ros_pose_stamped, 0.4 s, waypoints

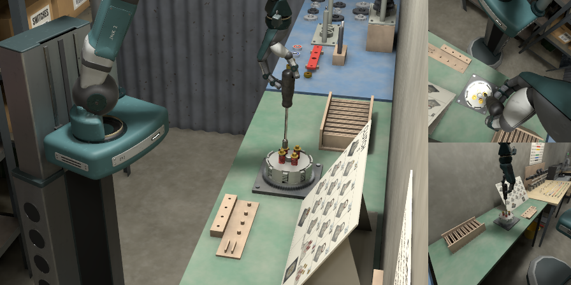R 421 323 296, 60 6 -80, -80 -8 -60, 39, tips 15 18 124, 24 74 125, 7 72 125. Base. Camera 1182 -1097 1041, -50 71 -50, 83 56 -2
pose: {position: {x: 0.4209, y: 0.3230, z: 0.2960}, orientation: {x: -0.704, y: 0.635, z: -0.213, w: 0.235}}
gripper: {position: 0.0395}
thumb: {thumb_x: 0.0153, thumb_y: 0.0181, thumb_z: 0.1241}
index: {index_x: 0.0241, index_y: 0.0737, index_z: 0.1254}
middle: {middle_x: 0.0067, middle_y: 0.0715, middle_z: 0.1252}
base: {forward: 0.0000, left: 0.0000, turn_left: 0.000}

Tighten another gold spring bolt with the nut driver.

pose: {position: {x: 0.4210, y: 0.3230, z: 0.2961}, orientation: {x: -0.704, y: 0.635, z: -0.213, w: 0.235}}
gripper: {position: 0.0176}
thumb: {thumb_x: 0.0170, thumb_y: 0.0443, thumb_z: 0.1182}
index: {index_x: 0.0222, index_y: 0.0595, index_z: 0.1224}
middle: {middle_x: 0.0059, middle_y: 0.0596, middle_z: 0.1214}
base: {forward: 0.0000, left: 0.0001, turn_left: 0.000}
